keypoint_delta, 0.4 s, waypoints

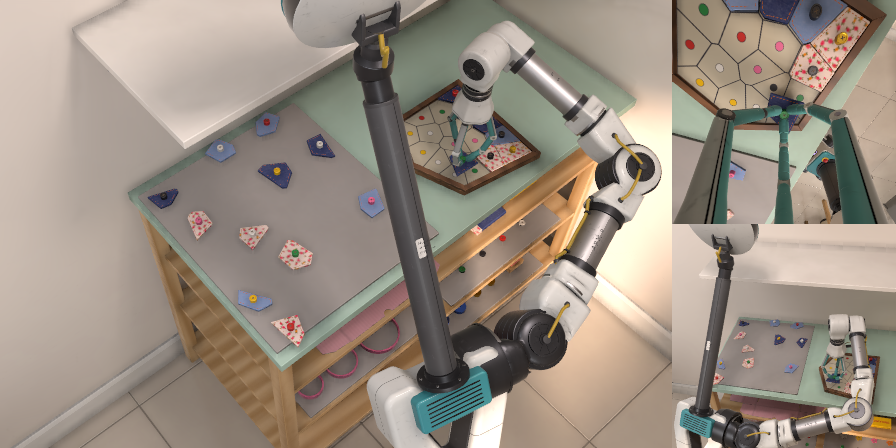R 283 1387 1171, -1 100 0, 50 0 -86, 10, tips 0 -10 199, 10 6 199, -11 6 199. Base. Camera 1445, 0 81 58, 100 0 0

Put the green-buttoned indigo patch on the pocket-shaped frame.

R528506499509500491495499507t500505498i492495497m508495497 B500500500
